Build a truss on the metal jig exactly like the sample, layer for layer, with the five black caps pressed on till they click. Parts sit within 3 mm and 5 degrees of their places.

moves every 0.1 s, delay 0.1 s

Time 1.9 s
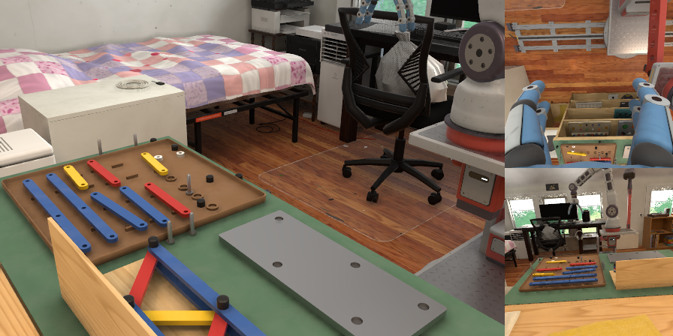C525 R595555609500600500562500422126t518426647i518574647m482574647r482426647e630450532

hold
R498500498500499500500t500504500i500496500m500496500r500504500
R495501495500498500500t500507500i500493500m500493500r500507500
R490502490500495500500t500510500i500490500m500490500r500510500
R485502485500492500500t500510500i500490500m500490500r500510500
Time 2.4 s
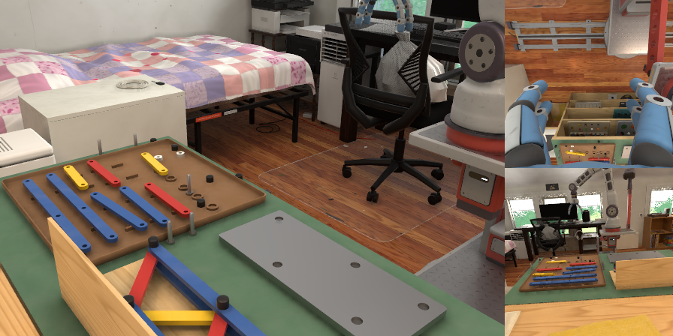C525 R594556607500600500564500423120t518432647i518568647m482568647r482432647e630450532

R479502479500489500500t500509500i500490500m500490500r500510500
R473503474500487500500t500506500i500490500m500490500r500510500
R468505470500484500500t500505500i500489500m500489500r500511500
R464505466500482500500t500505500i500489500m500489500r500511500
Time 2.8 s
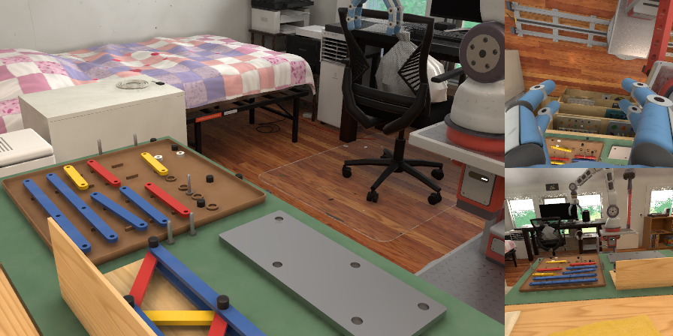C525 R584557598500600500576500435097t518443647i518555647m482555647r482445647e630450529

R463505464499481501500t500507500i500489500m500489500r500511500
R463505463499481501500t500508500i500489500m500489500r500511500
R463505464499481501500t500508500i500489500m500489500r500511500
R462505464500482500500t500508500i500489500m500489500r500511500
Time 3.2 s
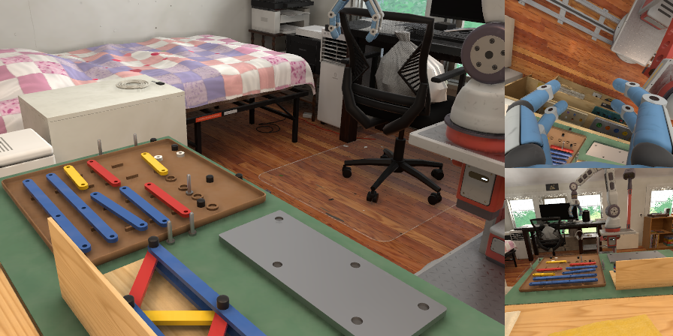C525 R569559583500600500591500458075t518451647i518542647m482542647r482458647e628450527

R462506464500482500500t500508500i500488500m500488500r500512500
R462506463499481501500t500508500i500488500m500488500r500512500
R463505463499481501500t500509500i500488500m500488500r500512500
R463505464499481501500t500510500i500488500m500488500r500512500
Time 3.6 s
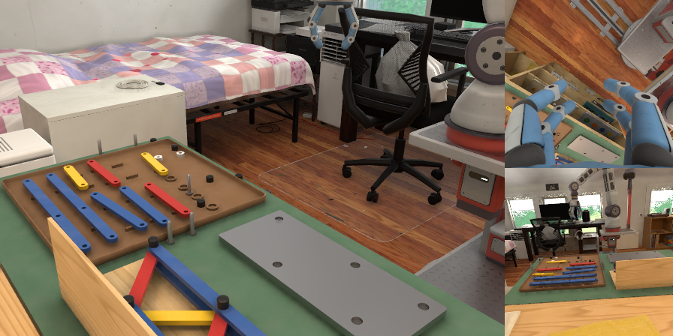C525 R553561568501600500599500484051t518461647i518528647m482528647r482472647e623450527

R462505464499481501500t500511500i500494500m500494500r500506500
R462506464499481500500t500511499i500494499m500494499r500506499
R462506464500481500500t500511499r500504499
R462506464500481501500t500506500i500497500m500497500
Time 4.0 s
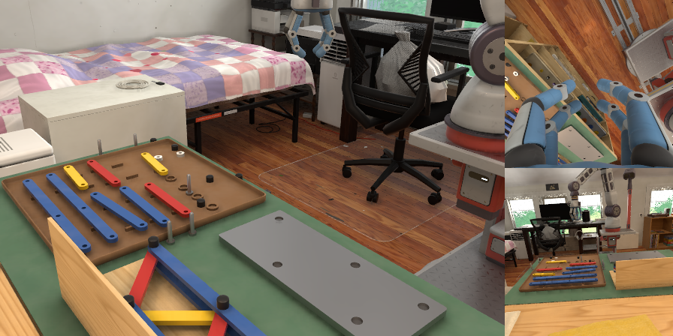C525 R535564551501600500599499516026t518476646i518518647m482518647r482482647e611452527

R463505464499482501500t500505500i500498500m500498500r500502500
R463505464499482500500t500504500
R463505464499481500500t500503499i500495498m500495498r500505499
R463506463499481501500t500509497i500486495m500486495r500514495
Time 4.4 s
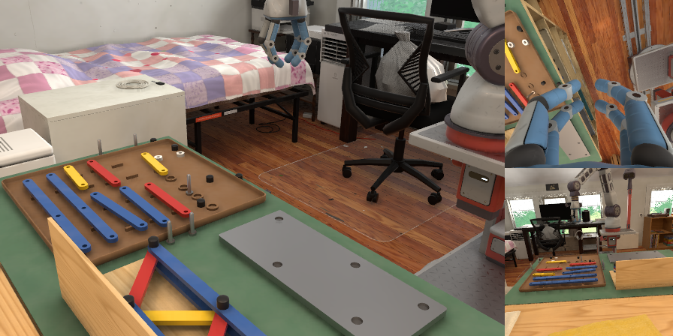C525 R521566538501600500592499538019t518482646i518517647m482517647r482484646e602455525

R463506464500481501500t500501500i500499500m500499500r500501500
R462505464500481501500t500504499i500495498m500495498r500505498
R462505464499481500500t500497502i500508503m500508503r500492503
R463505463499482500500
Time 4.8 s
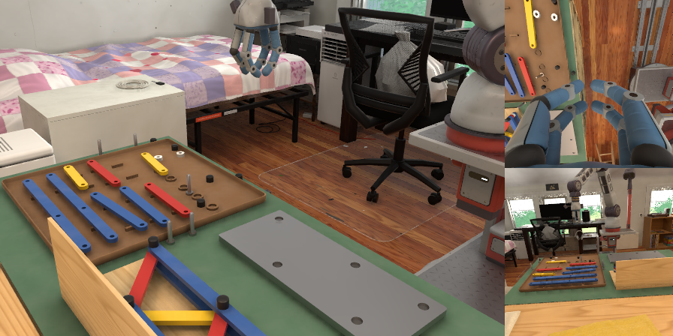C525 R503568521501600500576499565008t518486645i518510644m482510644r482490645e586461520

R463506463500482501500
R464507464500481501500
R463508464499481500500
R463509464499481500500
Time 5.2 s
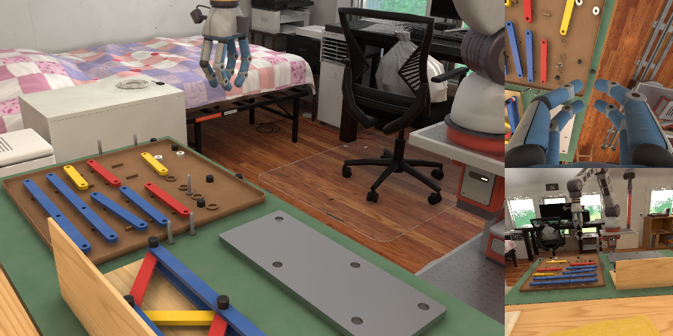C525 R489570507500600501558499581017t518484647i518516647m482516647r482484647e576467515

R466511467500482501500
R470512470500484501500
R476513476500487500500
R482515483500490500500
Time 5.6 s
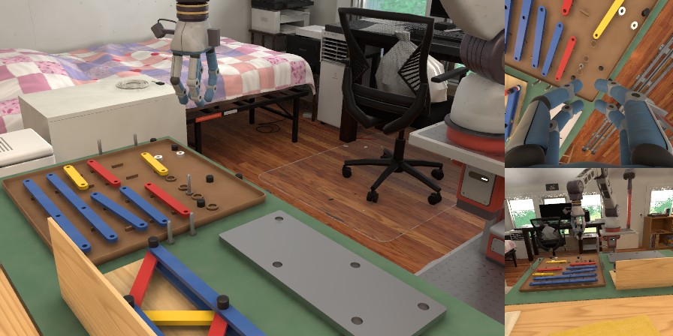C525 R476575494500600501536499593017t518484647i518516647m482516647r482484647e563478509

R488513489499492501500
R494510494499495501500
R498506498
R500503500500499500500
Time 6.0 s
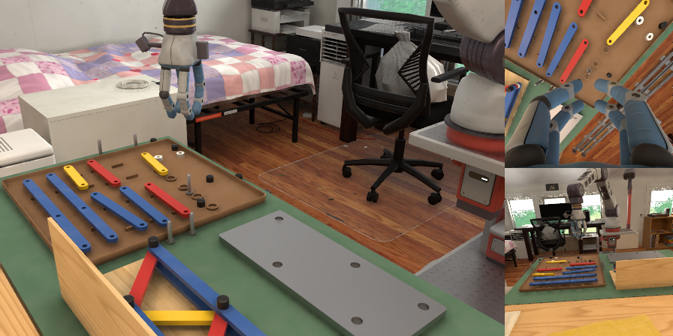C525 R471580490500600500527500596017t518484647i518516647m482516647r482484647e558484506

hold
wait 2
R500501500
R499506500e499505499
R499514499e498512498
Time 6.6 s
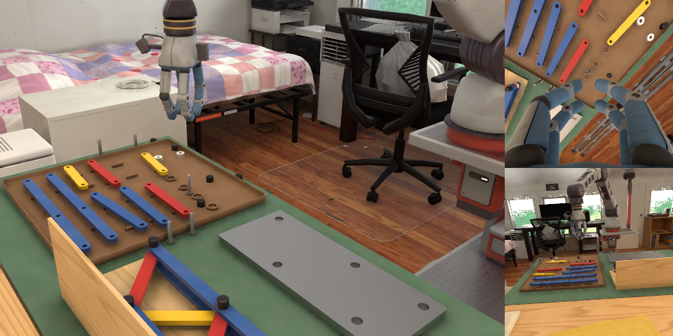C525 R471580490500600500526500597017t518484647i518516647m482516647r482484647e558484506

R499522499e498518498
R500526500e498520498
R500527500e498520498
R501523500e499518499
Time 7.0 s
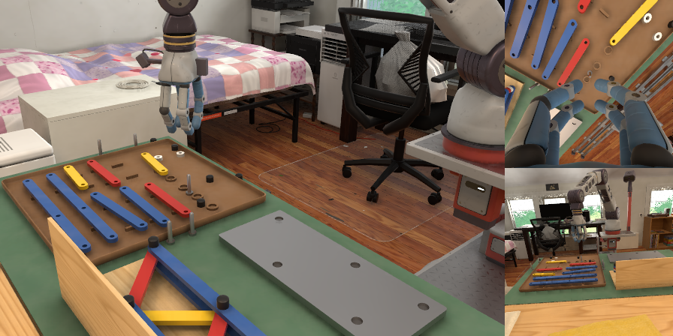C525 R471590490500600500526500597017t518484647i518516647m482516647r482484647e556493505

R501519501e500517499
R501515501e501516500
Re501510500
hold
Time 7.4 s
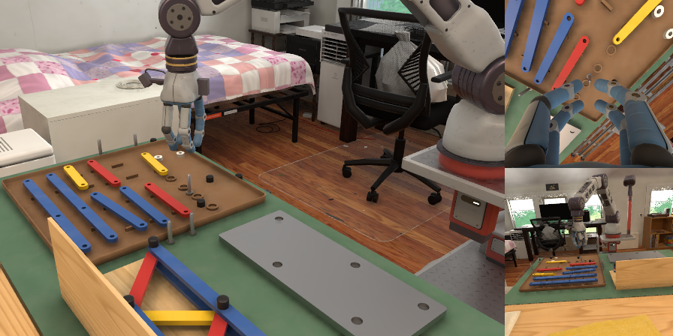C525 R471597490500600500526500597017t518484647i518516647m482516647r482484647e557498505

hold
hold
hold
R502504501500494500500
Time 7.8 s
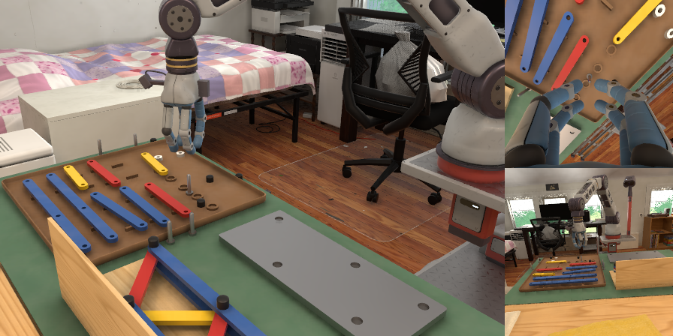C525 R471597490500600500526500597017t518484647i518516647m482516647r482484647e557499505

R503507502500488500500
R504508502500485500500
R505509502500483500500
R505509503500482499500
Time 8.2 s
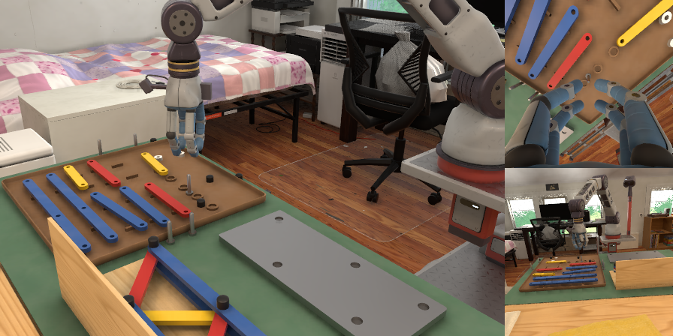C525 R472600490500600500512500599017t518484647i518516647m482516647r482484647e557499505

R505509503500482499500
R504510502500482500500
R504510502500482500500
R503510502500482500500
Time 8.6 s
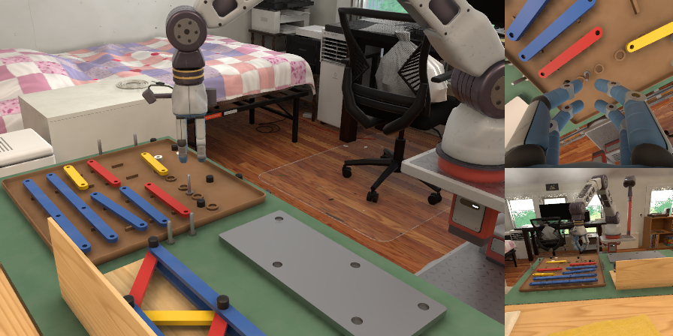C525 R474604491501600500486500599017t518484647i518516647m482516647r482484647e557499505

R503510502500483499500
R502510501500488499500
R501508500500493500500
R500504500
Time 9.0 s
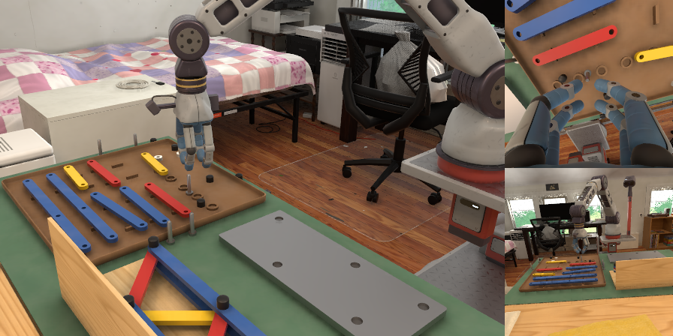C525 R476608492501600500464500593017t518484647i518516647m482516647r482484647e556500505

hold
hold
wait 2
R501505500
R501510499
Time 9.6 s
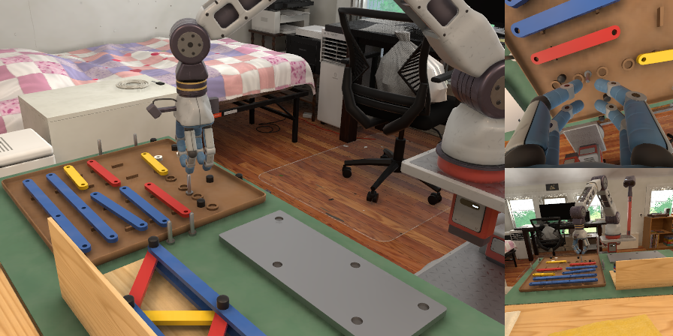C525 R476609492501600500461500592017t518484647i518516647m482516647r482484647e556500505

R501514499
R501515500
R500513500
R500509500
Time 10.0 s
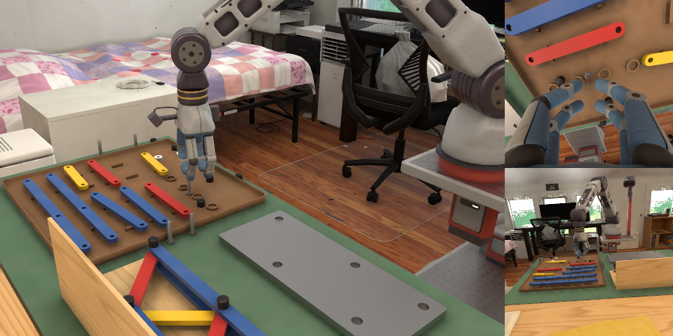C525 R476615492501600500461500592017t518484647i518516647m482516647r482484647e554502505

R500504500
hold
hold
Rt500502500i500498500m500498500r500502500
Rt500505500i500495500m500495500r500505500
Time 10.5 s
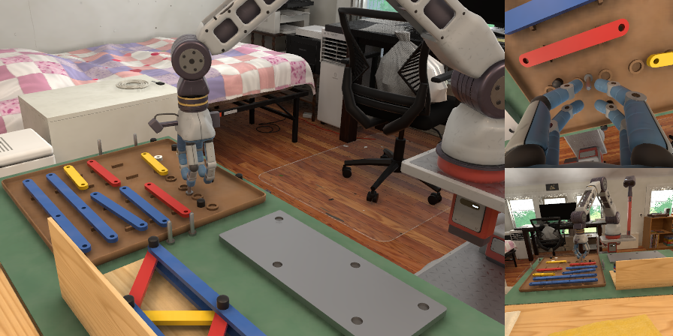C525 R476616492501600500461500592017t518484647i518516647m482516647r482484647e553503505

Rt500505500i500495500m500494500r500506500
Rt500505500i500494500m500494500r500506500
Rt500505500i500494500m500494500r500506500
Rt500505500i500494500m500494500r500506500
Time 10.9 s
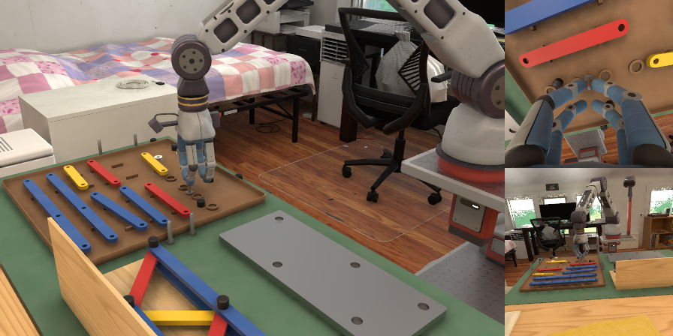C525 R476616492501600500461500592005t518490647i518511647m482509647r482491647e553503505

Rt500502499i500498499m500497499r500503499
Rt500504497i500493496m500496497r500505497
hold
Rt500506498i500492497m500495498r500505498
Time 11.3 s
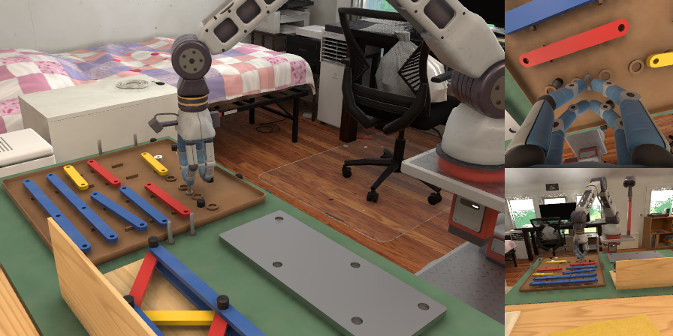C525 R476616492501600500461500592004t518490647i518510647m482507646r482494646e553503505

hold
hold
hold
R500496500t500506497i500490496m500493497r500506497
R500490500t500509496i500486494m500489495r500510495
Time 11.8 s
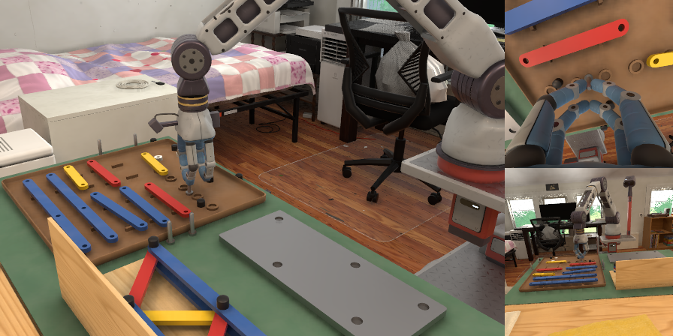C525 R476616492501600500461500592004t518491647i518510647m482507646r482494646e553503505

R501482499i500485494r500511495
R503477496t500509496
R510474490
R518475483
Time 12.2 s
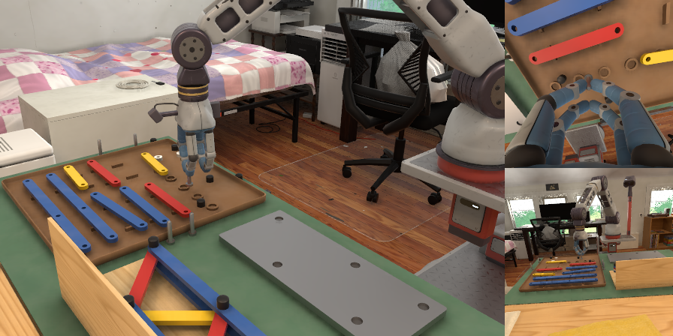C525 R476610491501600500461500592003t518491647i518510647m482506646r482494646e556500505

R527479474
R534484468
R538489463
R540493462
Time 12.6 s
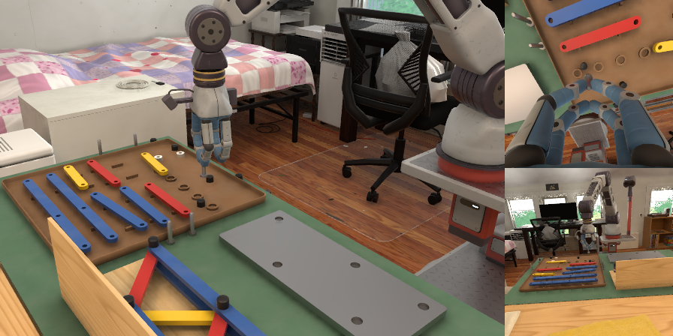C525 R487601481501600500461500592003t518491647i518510647m482506646r482494646e566492501

R540496461
R540497461
R540500461
R541500462
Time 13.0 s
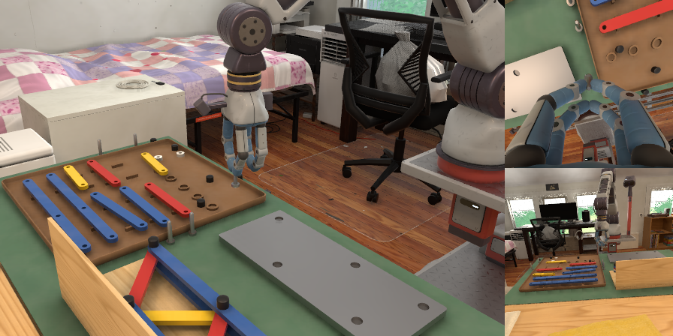C525 R503599465501600501461500592003t518491647i518510647m482506646r482494646e576485495

R541500461
R541500461
R540500461
R540500461
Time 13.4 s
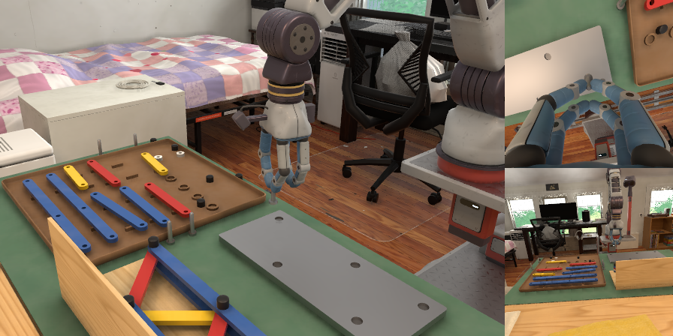C525 R521599448501600501461499592003t518491647i518510647m482506646r482494646e585482488

R540500462
R540500462
R541500461
R541500461
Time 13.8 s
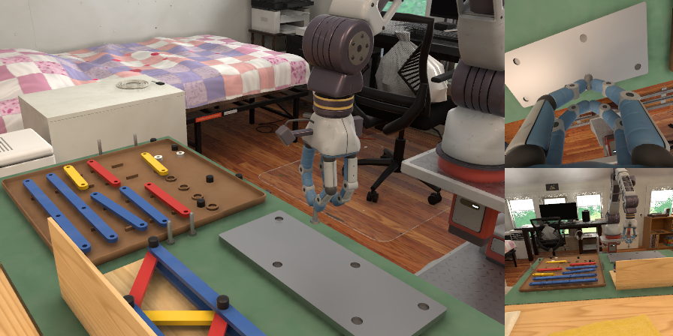C525 R537599432501600501461499592003t518491647i518510647m482506646r482494646e593480482

R540501461
R540502462
R540504462
R538506464
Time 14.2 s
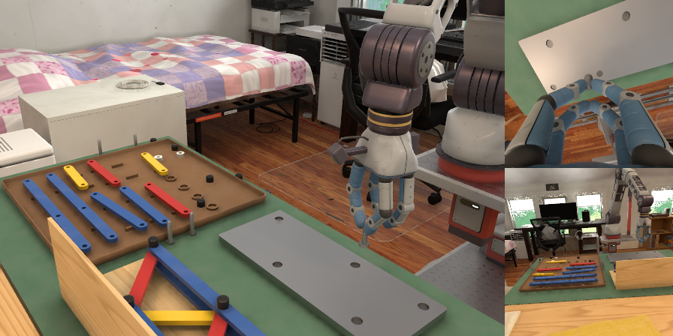C525 R557599414501600501461499592003t518491647i518510647m482506646r482494646e601481473

R533509468499500500500
R527510474
R518514483
R510516490
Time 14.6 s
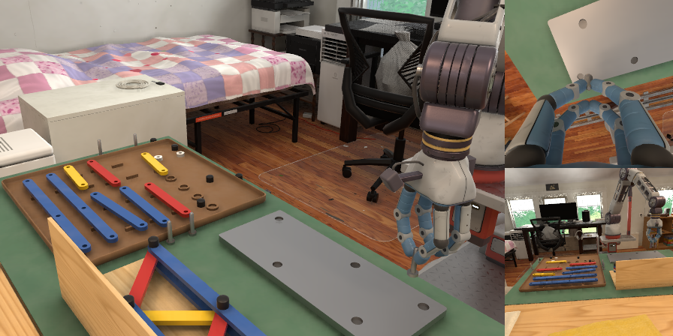C525 R568603402500600501461499592003t518491647i518510647m482506646r482494646e604483467

R504515496
R501510499
R500505500
hold
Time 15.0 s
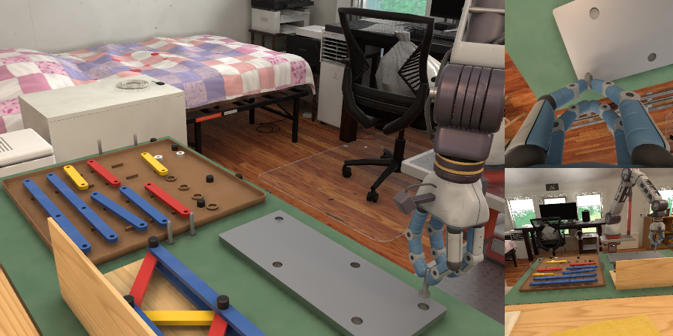C525 R571608399501600500461500592003t518491647i518510647m482506646r482494646e604485463

hold
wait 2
R501500501
R502502502
R503504501
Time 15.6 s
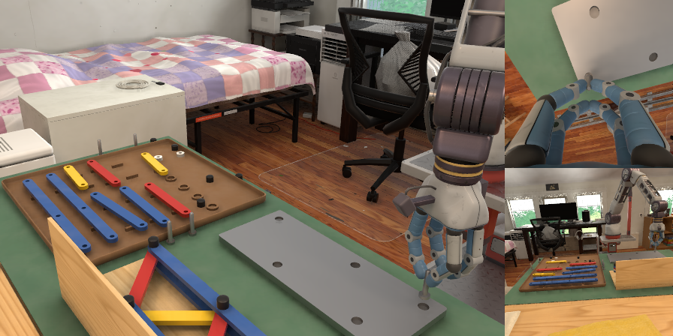C525 R571609400501600500461500592003t518491647i518510647m482506646r482494646e604486463

R502505500
R500505500
R500506500
R500506500
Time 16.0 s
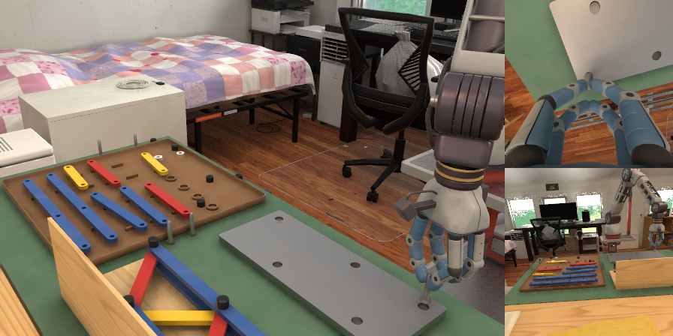C525 R572612400501600500461500592003t518491647i518510647m482506646r482494646e603486462

R500506500
R500506500
R500506500
R500505500
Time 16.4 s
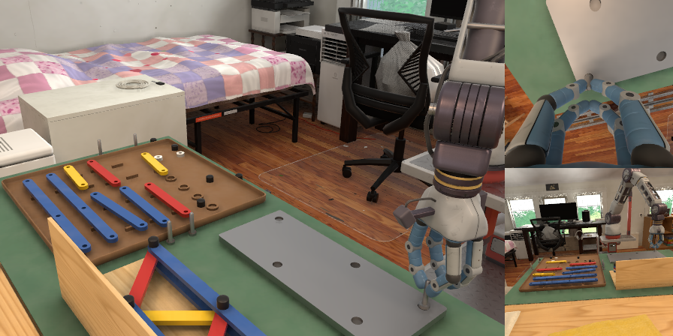C525 R572614400501600500461500592003t518491647i518510647m482506646r482494646e603487461

R500504500
R500503500
hold
R500500500
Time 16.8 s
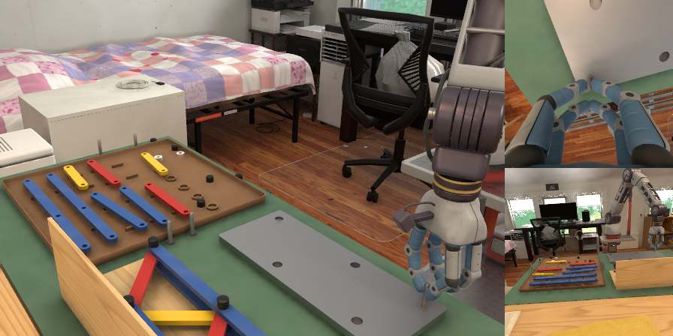C525 R572615400500600500462500592003t518491647i518510647m482506646r482494646e603488460

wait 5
Rt500506498i500490496m500493497r500507497
Rt500501499i500498499m500498499r500502499
Rt500499500i500501500m500501500r500499500
hold
Rt500499500i500501500m500501500r500499500
Rm500501500
Rt500496500i500504500m500503500r500497500
Rt500494500i500506500m500508500r500492500
Ri500505499
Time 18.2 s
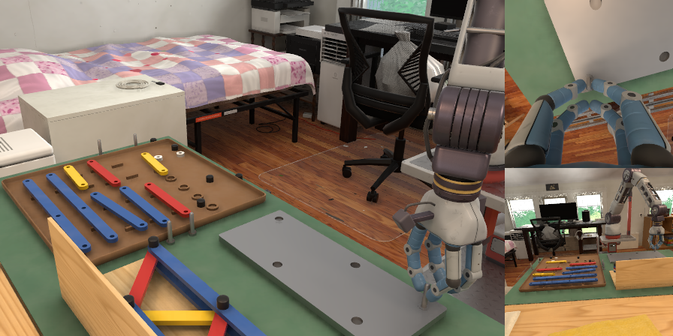C525 R572615400501600500461500592009t518488647i518512647m482509646r482492646e603488460

Ri500502499r500494500
Rt500500499
hold
hold
